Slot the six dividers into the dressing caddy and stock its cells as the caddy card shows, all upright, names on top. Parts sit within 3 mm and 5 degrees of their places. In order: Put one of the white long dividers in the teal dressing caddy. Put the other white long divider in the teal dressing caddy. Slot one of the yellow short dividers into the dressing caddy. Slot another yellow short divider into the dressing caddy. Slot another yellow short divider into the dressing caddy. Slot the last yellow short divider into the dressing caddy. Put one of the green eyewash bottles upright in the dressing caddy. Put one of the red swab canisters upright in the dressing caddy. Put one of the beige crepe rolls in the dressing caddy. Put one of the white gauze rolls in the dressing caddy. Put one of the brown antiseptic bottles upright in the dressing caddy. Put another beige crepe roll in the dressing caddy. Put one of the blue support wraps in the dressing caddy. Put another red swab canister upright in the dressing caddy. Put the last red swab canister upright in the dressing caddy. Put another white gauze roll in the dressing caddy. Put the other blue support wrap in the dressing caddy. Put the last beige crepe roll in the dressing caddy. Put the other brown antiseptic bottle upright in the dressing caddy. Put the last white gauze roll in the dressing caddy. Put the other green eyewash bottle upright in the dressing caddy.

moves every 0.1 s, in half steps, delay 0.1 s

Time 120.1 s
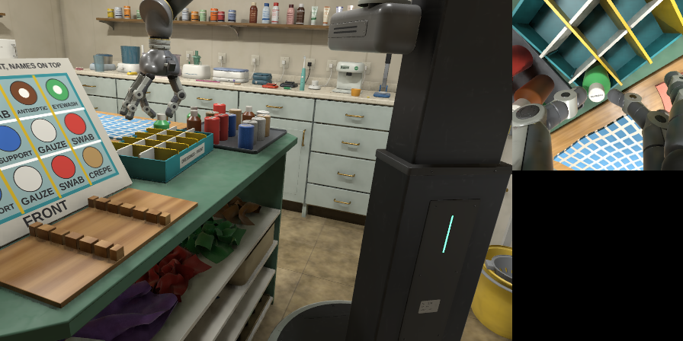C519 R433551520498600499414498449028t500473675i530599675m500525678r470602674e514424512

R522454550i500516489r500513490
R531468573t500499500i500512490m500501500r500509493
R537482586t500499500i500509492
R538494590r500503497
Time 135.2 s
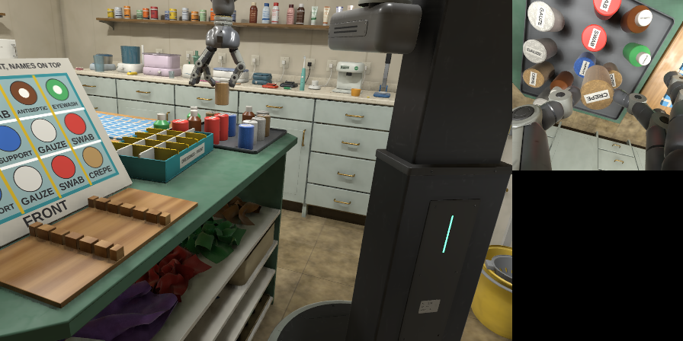C519 R474532564500600500400500508042t500465675i530596676m500531677r470595677e543402527

R461496405497504499500e477486467
R462496407499506498500e474488467
R463498404500504500500
R462496402498504501500
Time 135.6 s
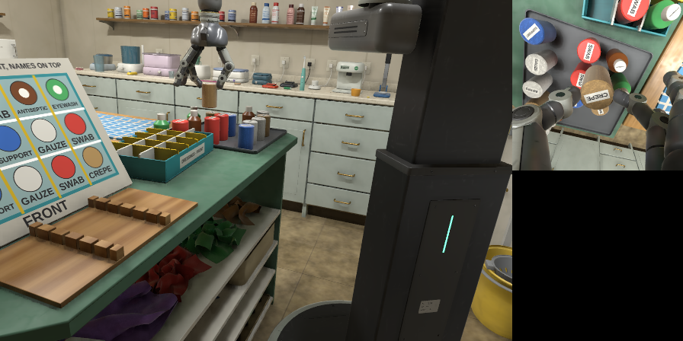C519 R465531543501600500401501512042t500465675i530596676m500531677r470595677e537399519

R463496404498506501500
R462496407500506500500
R464498406500504500500
R463496404500504500500
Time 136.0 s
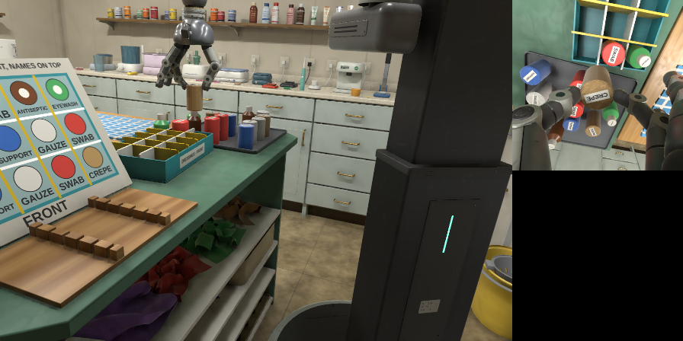C519 R456530521500600500401500516042t500465675i530596676m500531677r470595677e530396509

R461496405500504500500
R461496405498504501500
R464498406498506501500
R465500407500506500500
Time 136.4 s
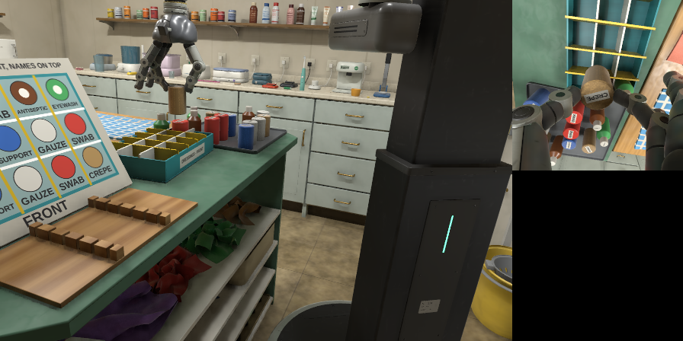C519 R449530503500600500402500519042t500465675i530596676m500531677r470595677e523397499

R464506409500504500500
R466514416500504500500
R472522432
R480530450498502501500
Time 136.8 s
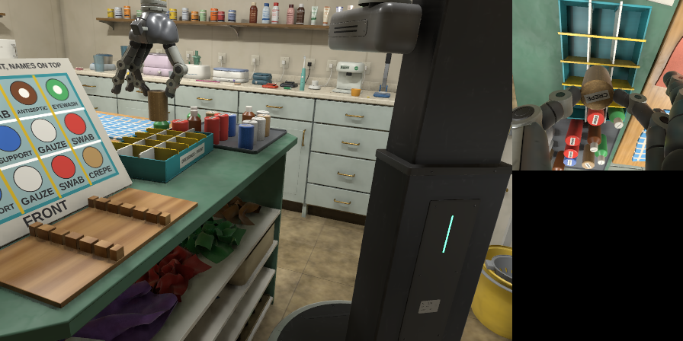C519 R439531480501600500403501523042t500465675i530596676m500531677r470595677e516400489

R490534471499502503500
R495526486
R499510496
R503500501500502500500
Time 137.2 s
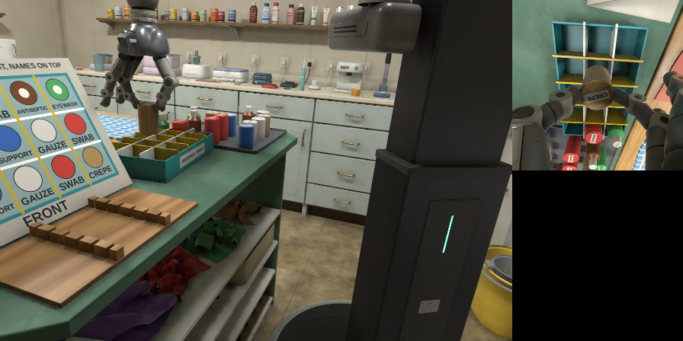C519 R436538472500600500403500525042t500465675i530596676m500531677r470595677e511405485

R501498502
hold
hold
R500514500
